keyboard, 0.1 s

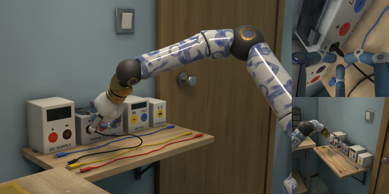R -153 330 1159, -43 75 50, 50 66 -56, 17, tips 0 -17 133, 14 8 132, -14 8 132. Base. Camera 398, 0 20 98, 100 0 0

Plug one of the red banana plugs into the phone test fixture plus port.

> d2 r7 s3 z3
